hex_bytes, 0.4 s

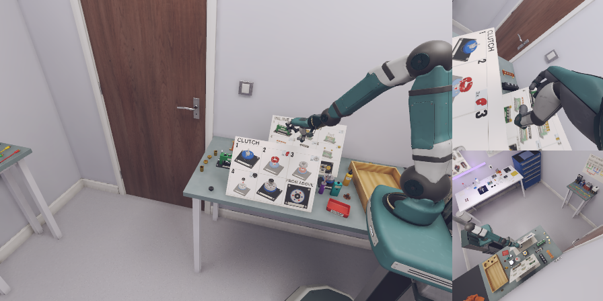R 361 563 999, 1 96 29, -58 -23 78, 26, tips 16 19 107, 16 75 107, 6 44 74. Base. Camera 859, 3 55 83, 100 -6 0

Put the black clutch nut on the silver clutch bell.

C4D99F8357318C36A8BBA800800800800800800800800800800800800
